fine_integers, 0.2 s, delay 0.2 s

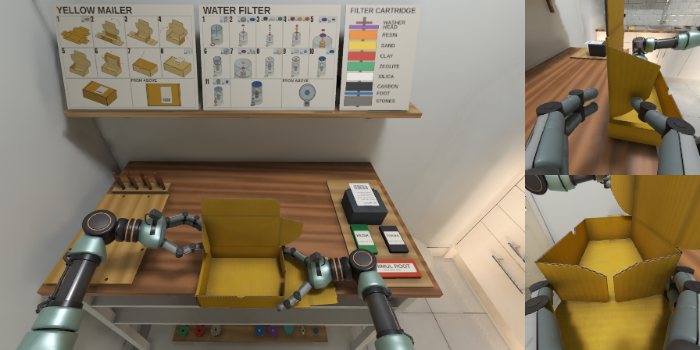R 455 -48 892, 3 96 -28, 100 -3 0, 126, tips 0 -85 139, 12 80 142, -12 79 144. L 518 181 1003, 16 -93 -35, -99 -15 -6, 46, tips 0 35 145, 12 -28 146, -12 -28 146. Base. Head 0 41. Camera 137 1 1563, 75 0 -66, 0 -100 0
45494,-4834,89174,-14361,-13965,-10798,12610,0,-8462,13939,1152,8002,14223,-1151,7931,14365,51826,18100,100334,15768,-14160,11545,4561,0,3454,14497,1152,-2808,14616,-1151,-2826,14634,0,0,0,-5,7204

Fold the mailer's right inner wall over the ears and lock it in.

45457,-4866,89080,-14364,-13949,-10770,12586,0,-6162,14839,1151,7204,14521,-1152,4631,15265,50973,20997,99453,15629,-14136,11531,6450,0,4348,14498,1151,-4292,14621,-1152,-4291,14639,6,-12,-3,1,7206
